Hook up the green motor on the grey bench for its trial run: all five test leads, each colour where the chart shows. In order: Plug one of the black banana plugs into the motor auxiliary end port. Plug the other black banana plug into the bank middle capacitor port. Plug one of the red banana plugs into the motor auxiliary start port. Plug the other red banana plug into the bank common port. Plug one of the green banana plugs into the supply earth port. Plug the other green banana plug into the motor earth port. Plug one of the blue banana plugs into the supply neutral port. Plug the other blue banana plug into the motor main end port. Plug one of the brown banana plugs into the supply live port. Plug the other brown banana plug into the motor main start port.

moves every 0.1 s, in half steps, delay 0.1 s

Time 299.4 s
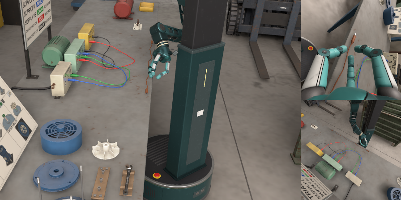C529 R515691648470564429408462504026t500478652i518511652m482511652e565662731

R484508480491484501500
R483510475492480503500
R480512470492474503500
R478512467489472502500
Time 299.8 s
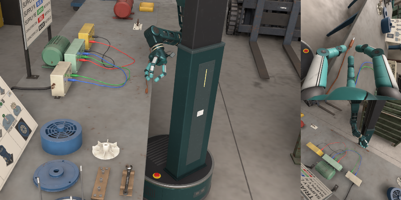C529 R512693644479560423408460495028t500478652i519511652m481511652e562664726

R479512469489474502500
R481514472492478503500
R485518474494484502500
R487522477497490499500
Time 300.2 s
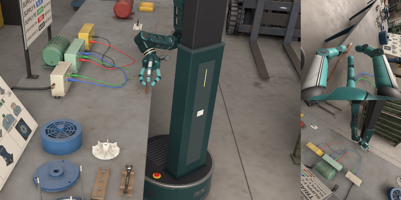C529 R508697636494553415412458480028t500478652i519511652m481511652e551667717

R493524483500494500500
R497522488
R499516496
R500508500t500502500i498499500m502499500
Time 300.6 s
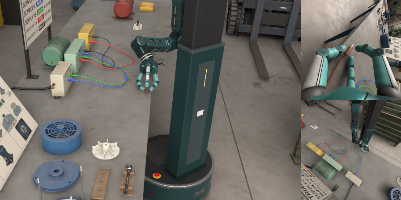C529 R507701633496553415412458478028t500478652i520511652m481511652e548668716

R500508500t500504500i496498500m504498500
R500510500
Rt500503501i496498500m503498501
Rt500503501i496498500m503498501
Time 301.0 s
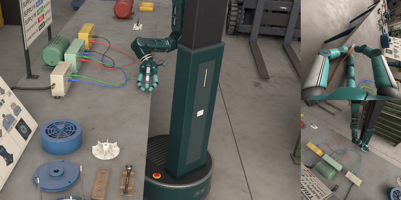C529 R507702633496552415412457478018t500483651i516509652m485508652e548668716

R500506500t500501501i498499500m500500501
Rt500502498i495497497m504498497
R500506500t500506496i490494494m510494494
Rt500509495i487493492m513492492
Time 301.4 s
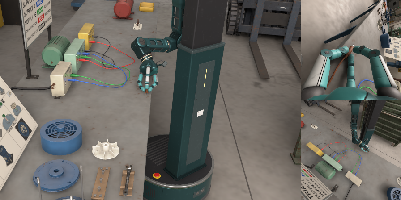C529 R507702633496552415412457478012t500485651i512507651m487507652e548668716

Rm512493493
Rt500509496i495497497
Ri498499499
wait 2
R501494502500502500500
